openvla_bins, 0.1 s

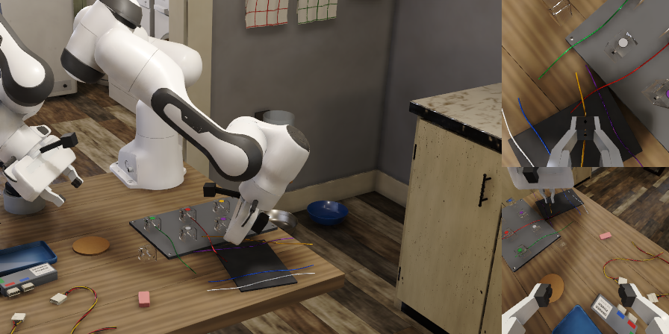R -382 49 1742, 72 68 13, -19 38 -91, 80. L -47 149 1867, -52 75 40, 15 -38 91, 1. Camera 1823, 4 -92 -40

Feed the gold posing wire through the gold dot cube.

128 128 128 128 128 128 255 129 125 136 126 142 132 9
